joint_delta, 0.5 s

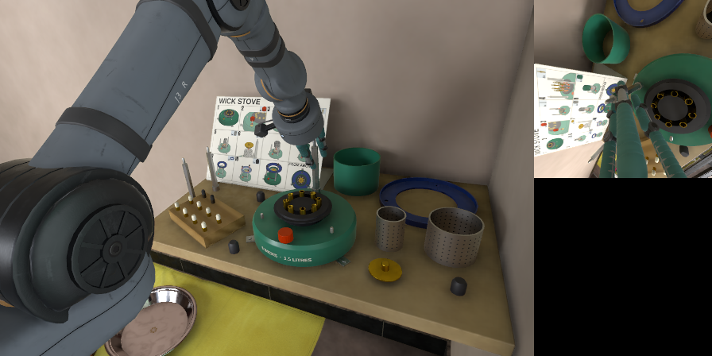R joints 10 -12 49 85 3 10 21, 827 -4 179, 61 3 -79, -34 -89 -30, 33. Torso joints 812. Base. Camera 118 -268 523, 77 44 -46, 45 -89 -11

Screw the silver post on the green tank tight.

R542449506487529511461478
